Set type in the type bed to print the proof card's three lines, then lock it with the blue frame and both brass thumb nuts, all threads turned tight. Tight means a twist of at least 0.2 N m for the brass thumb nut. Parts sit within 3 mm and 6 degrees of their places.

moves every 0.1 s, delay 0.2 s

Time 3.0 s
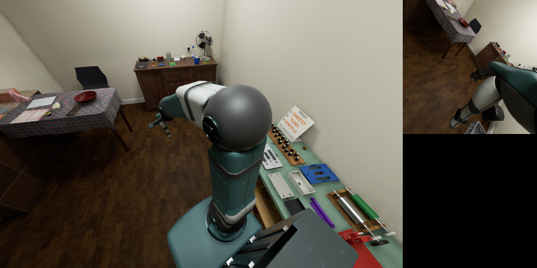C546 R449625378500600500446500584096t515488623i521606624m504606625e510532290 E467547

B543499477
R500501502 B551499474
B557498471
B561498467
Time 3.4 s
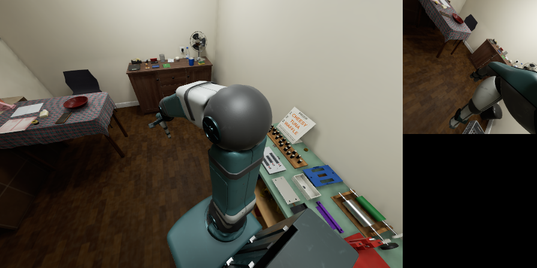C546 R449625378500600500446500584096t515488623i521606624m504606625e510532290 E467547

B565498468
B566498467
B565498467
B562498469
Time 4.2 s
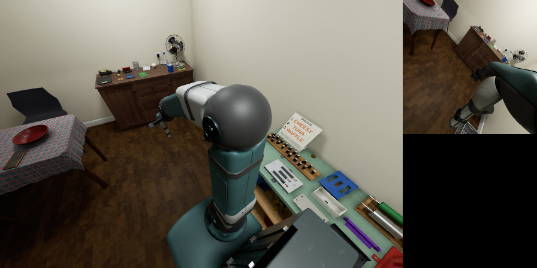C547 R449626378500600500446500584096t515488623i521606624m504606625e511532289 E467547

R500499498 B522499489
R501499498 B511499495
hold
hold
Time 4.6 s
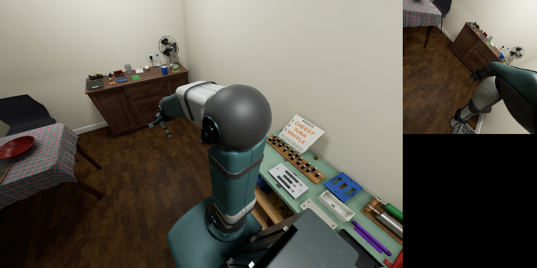C547 R449626378500600500446500584096t515488623i521606624m504606625e511532289 E467547

hold
hold
hold
hold
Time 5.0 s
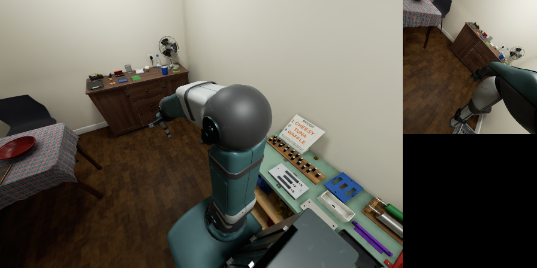C546 R449625378500600500446500584096t515488623i521606624m504606625e511532290 E467547

B500500500
Ri499500500m500491500
Ri497500500m500470494
Ri495500500m501447474
Ri495500500m502449453
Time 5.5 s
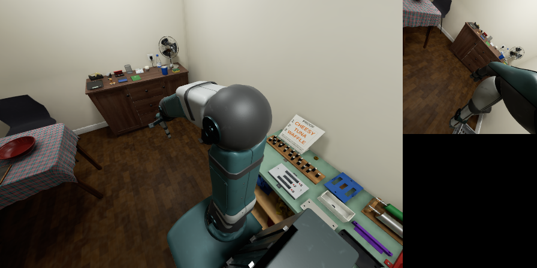C546 R449625378500600500446500584096t515488623i521606624m504601625e511532290 E467547

Rm502469457
Rm501490474
Rm501498491
Rm500499497
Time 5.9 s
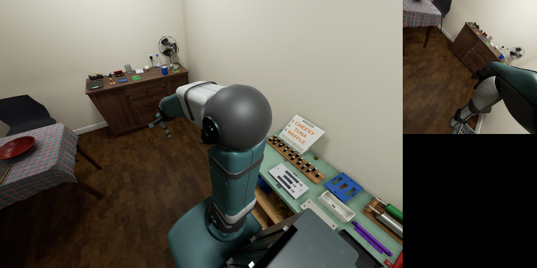C546 R449625378500600500446500584072t515488623i515605624m506545579e511532290 E467547

hold
E489499
E465497
E433495
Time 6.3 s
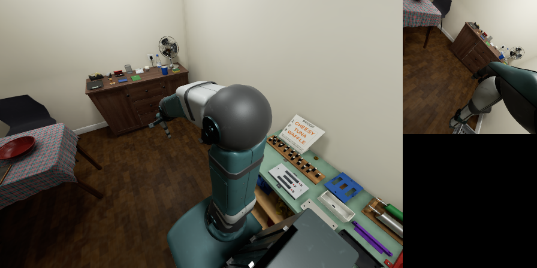C546 R448625378500600500445500584071t515488623i515605624m506543574e510533290 E467547

E401493
E374491
E357490
E351489
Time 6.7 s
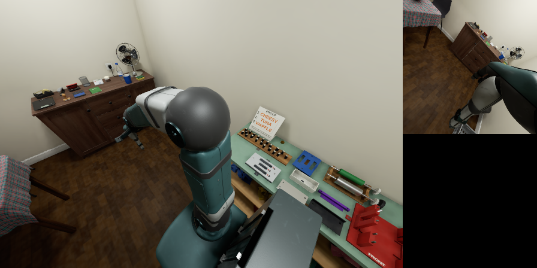C545 R398626349500600500419500558071t515488623i515605624m506543574e488533290 E446545

E355489
E370490
E395492
E428495
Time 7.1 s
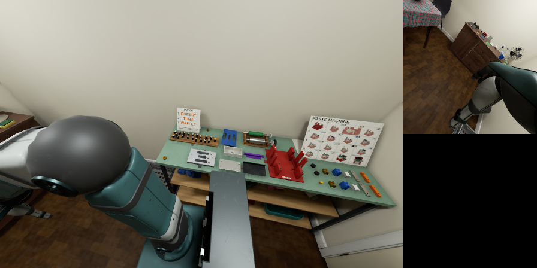C542 R347627267500600500400500499071t515488623i515605624m506543574e454534272 E409542

hold
hold
hold
hold
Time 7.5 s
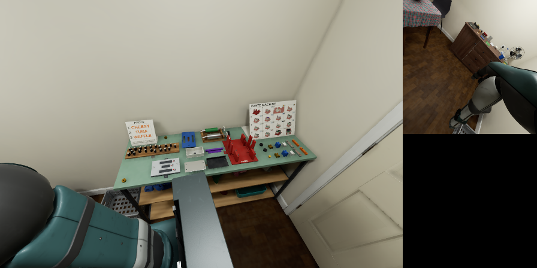C541 R342627229500600500403500475071t515488623i515605624m506543574e445534260 E395541

hold
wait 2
R501501513500503499500t500502501i500496501
R502503527500507498500t500512502i500483502
R503504541500510497500t500512501i500483501
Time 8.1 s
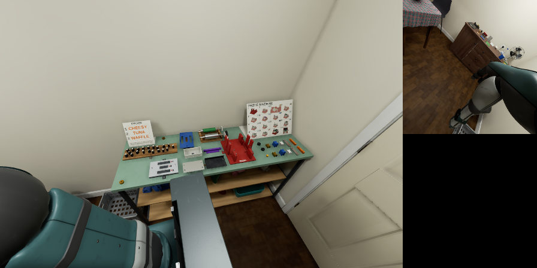C541 R342628230501600500403501476071t515488623i515604624m506543574e445534260 E395541

R503505551501512497500t500513500i500487500
R505506555500513496500t500508500i500489500
R506506556500514496500i500487500
R508506557500515496500t500503498i500487500
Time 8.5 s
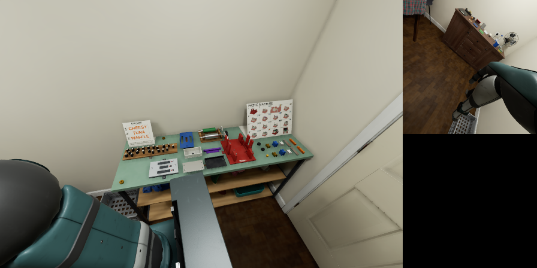C541 R344630250506600499400506493046t515503626i515586625m506543574e447534262 E395541

R510506558500515496500t500509500i500488500
R512505558500515496500t500511500i500490500
R514506558500515496500t500511500i500495500
R516506557500515496500t500510500i500496500
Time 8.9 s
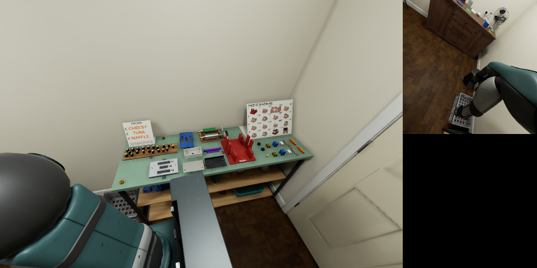C541 R349632273511599496402512515031t515511625i515570626m506543574e448534264 E395541

R517506557499515495500t500510500
R519507557499515495500t500511500
R521507556499515496500t500507499i501491498m500500499
R524506555499516496500t500504500i500499500m500501500
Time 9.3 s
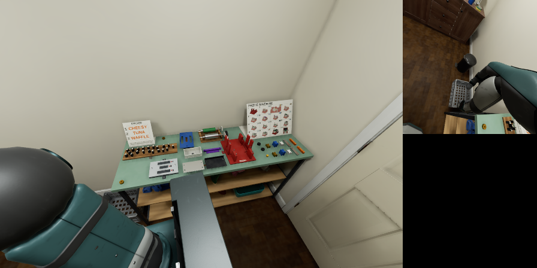C541 R356635295516598491409519537017t515523625i516567626m506543574e447534267 E395541

R525506554498516496500t500507498i500493498m500500499
R527507554498516496500t500501500i499504501m500500501
R529507553498515497500
R531506552498515497500
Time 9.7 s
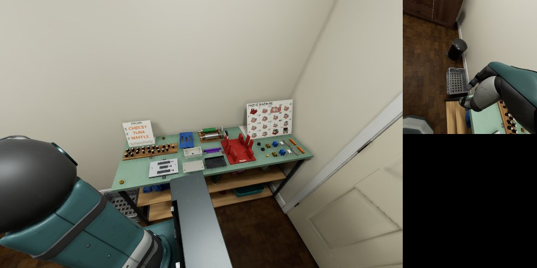C541 R366638317519597483421525557008t516530624i516562624m506543573e445535271 E395541

R532506551498515497500
R534507550497515497500
R536507548497515497500
R537506547497515497500
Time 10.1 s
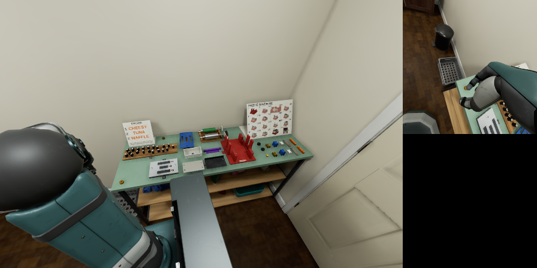C541 R379641337519595475438531572012t515528624i515566626m506543574e443536278 E395541

R538506545497515498500
R540507544497514498500
R542507543497514498500
R543506542497514498500
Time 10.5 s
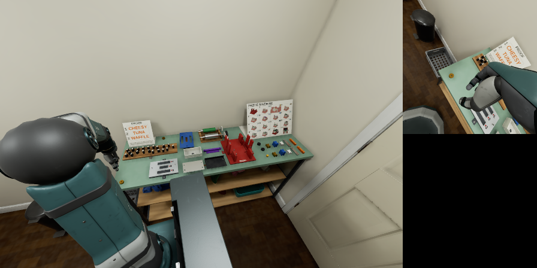C541 R394643356515593466456537582012t515528624i515566626m506543574e442538287 E395541

R544506539497514498500
R545506538497514499500
R546506536497513499500
R547507535496513499500
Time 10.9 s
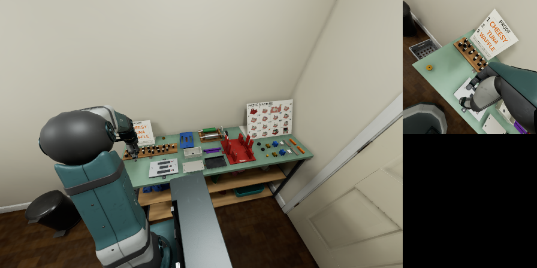C541 R412646372509591459476542587012t515528624i515566626m506543574e445542298 E395541

R547509533495513499500
R546515529495512499500
R544523525496511499500
R540532522497509500500
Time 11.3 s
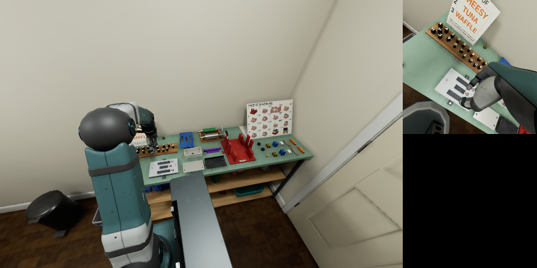C541 R432650385502587451494549587012t515528624i515566626m506543574e449548310 E395541

R535538519499508500500
R530540515500506500500
R525538513501505500500
R519529510501504500500
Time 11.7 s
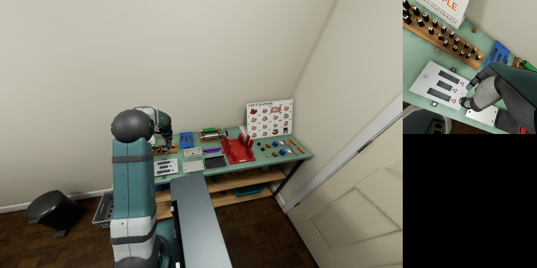C541 R447666394496585448505552585012t515528624i515566626m506543574e455557322 E395541

R513520506500503500500
R506509503
R502503500501500500500
R500500500
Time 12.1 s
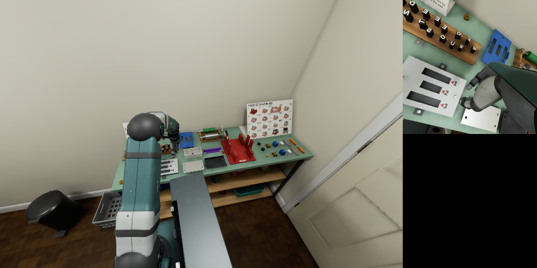C541 R453675397493585448509552585012t515528624i515566626m506543574e457563328 E395541

hold
R499499500
R494496504502496500500
R487493509504493499500
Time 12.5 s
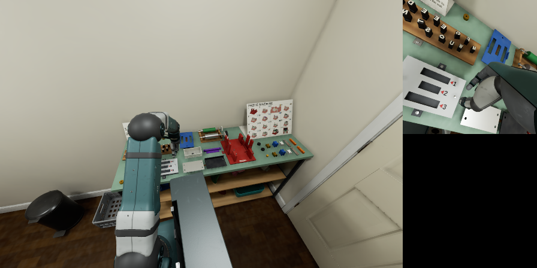C541 R453675397494586449509551585012t515528624i515566626m506543574e457563327 E395541

R480489514506489499500
R476487517508487499500
R474485518509486499500
R473485519509485499500
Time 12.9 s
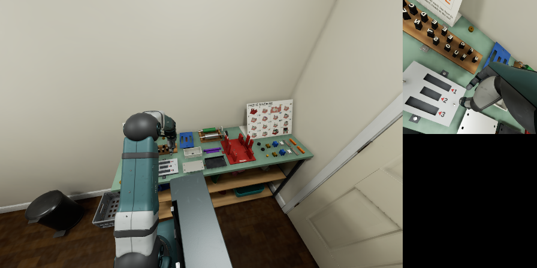C541 R445671403502590456495544590012t515528624i515566626m506543574e454562327 E395541

R473485519509485498500
R473485519510486498500
R472484519510487498500
R472484519510486498500
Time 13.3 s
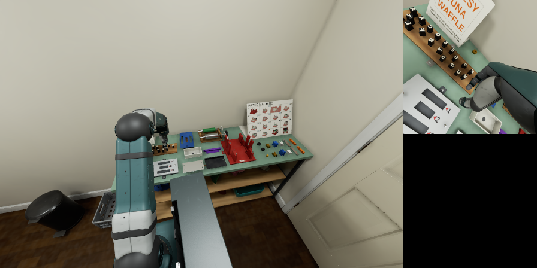C541 R434665412513595471476531592012t515528624i515566626m506543574e449561326 E395541

R472485519510486498500
R472486519510487498500
R473486518510488498500
R476487516509489498500
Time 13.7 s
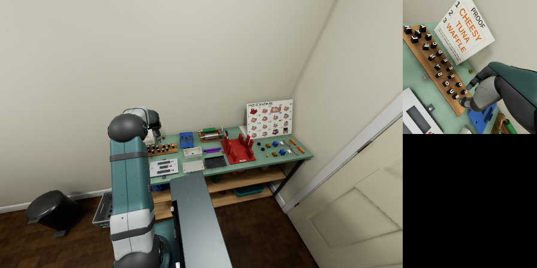C541 R423658421520597489458519589012t515528624i515566626m506543574e444562326 E395541

R482490512507492498500
R488494508505495499500
R493497504503497500500
R497498501501499500500
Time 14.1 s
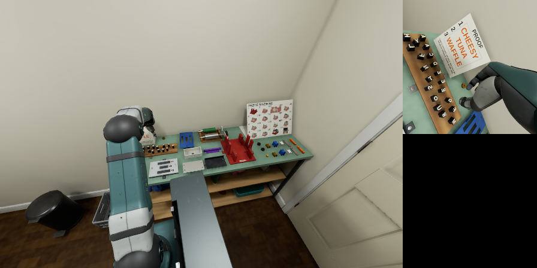C541 R415654428523597502447511584012t515528624i515566626m506543574e441563326 E395541

hold
R500500500
R501502500
R507508499500503501500
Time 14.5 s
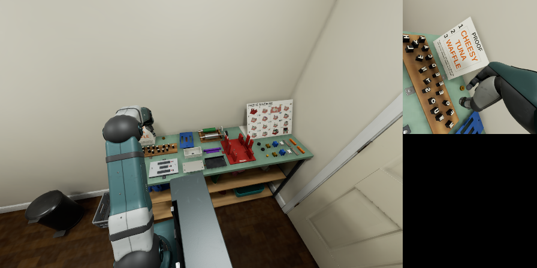C541 R414653428524597503446510584012t515528624i515566626m506543574e441563326 E395541

R514515498500507503500
R523524496501511505500
R530531495502513506500
R532534495502514506500
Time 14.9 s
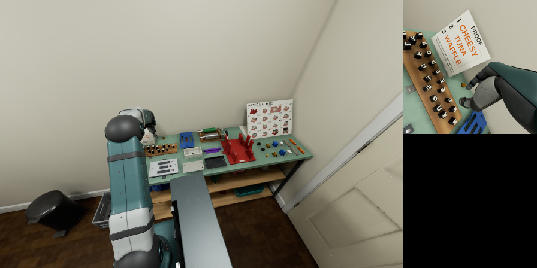C541 R420660427520598501454508588012t515528624i515566626m506543574e443563327 E395541

R532535495501514506500
R530532496501514506500
R527528496501512506500
R520521497501509504500
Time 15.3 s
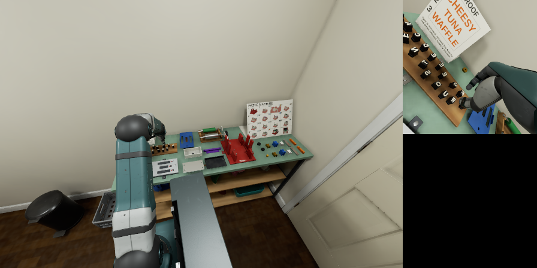C541 R433675425510599500473502596012t515528624i515566626m506543574e448566330 E395541

R514514497501506502500
R508506499501503501500
hold
hold
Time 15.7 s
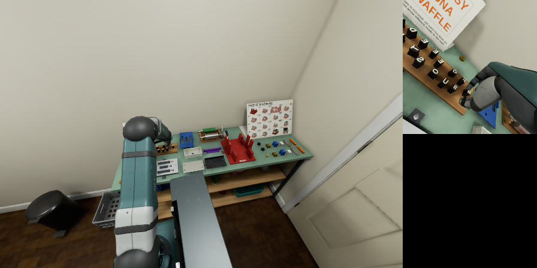C541 R439681424506600501483500599012t515528624i515566626m506543574e451568332 E395541

hold
R493502502500499500500t500501500i500499500
R487504504500498500500
R485507505500497500500
R486508505500497500500
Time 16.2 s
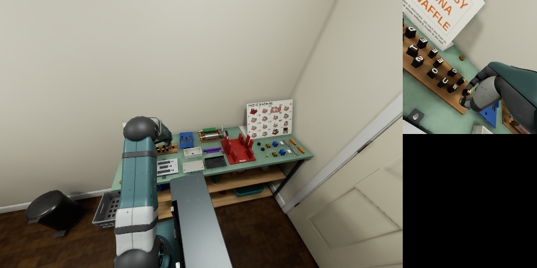C541 R437682425505600501482500598011t515528624i515566626m506543574e449569332 E395541

R491509502
R496509500
R499509500
R500509500
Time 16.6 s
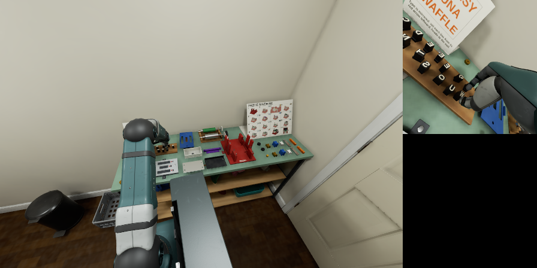C541 R433686426506600501479500598011t515529624i515565626m506543574e448573334 E395541

hold
R500501500
hold
Rt499504500i500494500
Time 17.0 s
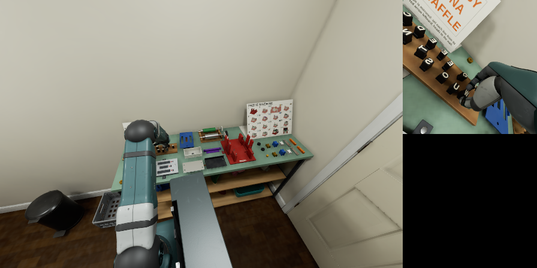C541 R432688426506600501479500598011t515529624i515565626m506543574e448574335 E395541

hold
Rt500504500i501494500
Rt500504500i501494500
Rt501502500i501496499m500500499
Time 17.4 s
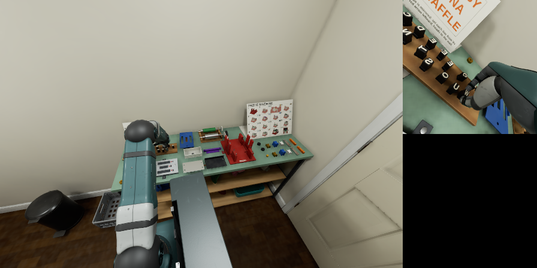C541 R432688426506600501479500598005t515531624i515560626m506543574e447574335 E395541

Rm500500497
Rt501502499
Ri500498499m500500497
Rt500503499m500500498
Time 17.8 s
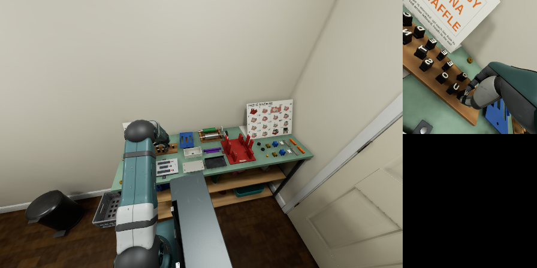C541 R432688426506600501479500598005t515531625i516559626m506544572e447574335 E395541

hold
hold
R500490500
R500481498
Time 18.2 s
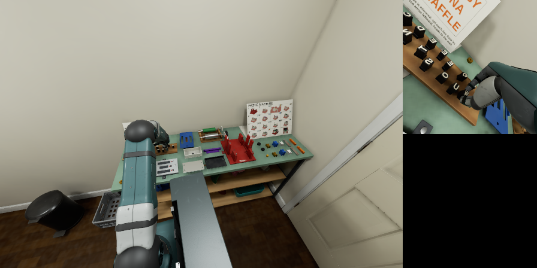C541 R432688426506600501479500598005t515531624i516559626m506544570e447574335 E395541

R503479486
R507482473
R510490463500501500500
R511498458
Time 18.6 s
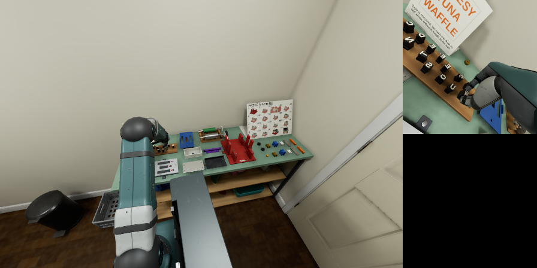C541 R434680420506600502479500598005t515531624i516559626m506544570e449566329 E395541

R511501456499501500500
R511501456499501500500
R510503459
R509505465499501500500
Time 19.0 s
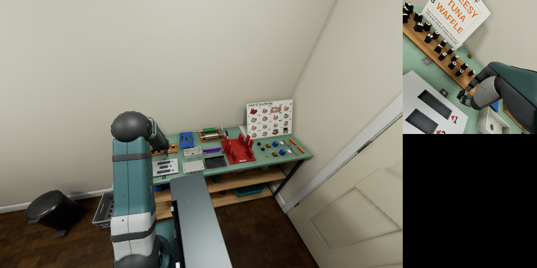C541 R438680401506600502481500598005t515531624i516559626m506544570e451556321 E395541

R507505474
R504504483
R502502492
hold
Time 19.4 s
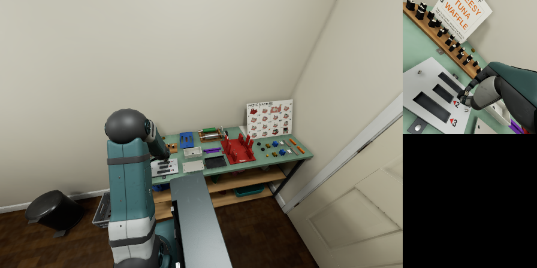C541 R441682389506600501482500598005t515531624i516559626m506544570e452553317 E395541

hold
R501501496497500500500
R502503490494500499500
R503504486492499499500
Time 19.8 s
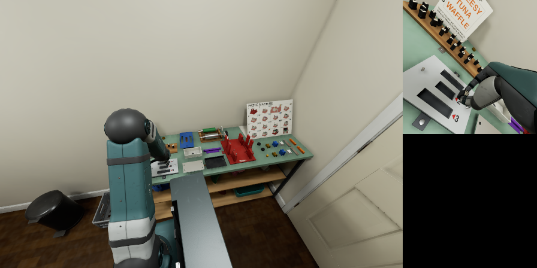C541 R442682388506600499482502598005t515531624i516559626m506544570e452552317 E395541

R503505485490499498500
R502507488491500499500
R502508492494500499500
R501507496
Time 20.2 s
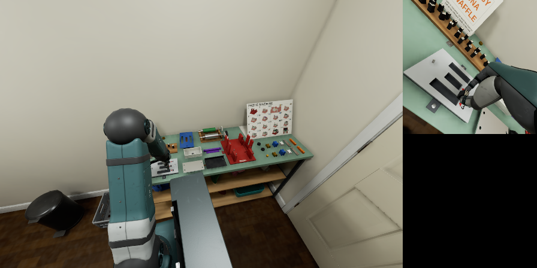C541 R443685381508599486482515597005t515531624i516559626m506544570e452552317 E395541

R500506498
R500505499
R500504500
hold
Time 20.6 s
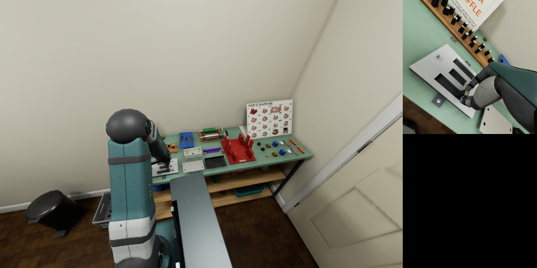C541 R443687380509598484481517597005t515531624i516559626m506544570e452554318 E395541

R500500501
R500500501
R500500501
R500501500504500500500
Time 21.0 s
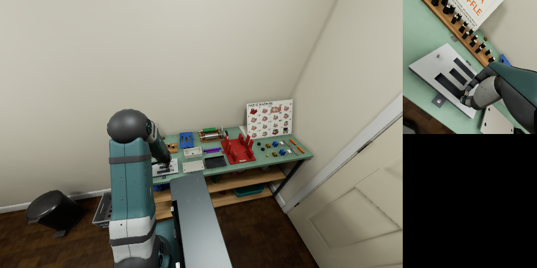C541 R443688380509598484481517597005t515531624i516559626m506544570e452554319 E395541

R500501498508500501500
R500501496509500501500
R500501496509500501500
R502501497507500501500
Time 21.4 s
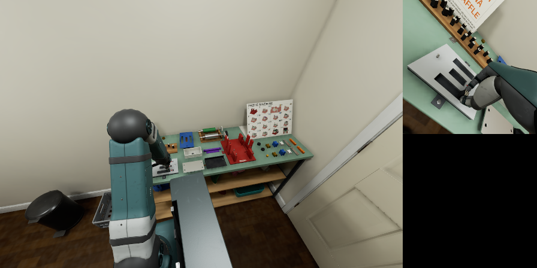C541 R443688380508599493481508598005t515531624i516559626m506544570e452554319 E395541

R503501498505500500500
R503501499
R503501500501500500500
R502502500
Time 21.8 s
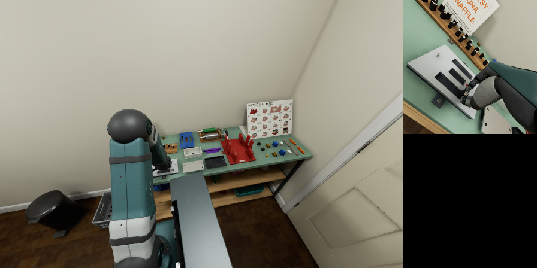C541 R444689379507600501481500598005t515531624i516559626m506544570e452554319 E395541

R500503500t501502499i500499499m500500499
Rt500501500i500499500m500500499
Rt500499500i500501500m500500501
R500500499t500497500i500503500m500500501
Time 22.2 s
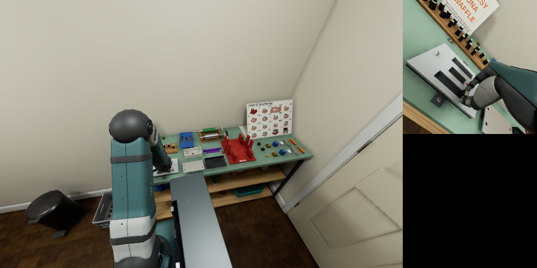C541 R444690380507600501481500598005t515531624i516560625m506544570e452555319 E395541

hold
hold
Rt500501500i499502500m500500501
Rm500500502
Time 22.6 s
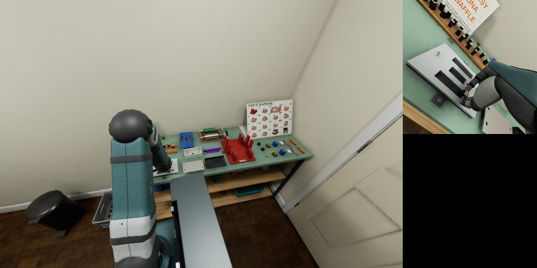C541 R444690379507600501481500598009t515529624i516563625m506544571e452555319 E395541

hold
Rm500500502
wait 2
R499488501t500498500i500502500m500500501
R496478503
R481481511500499502500
R465491522500498504500
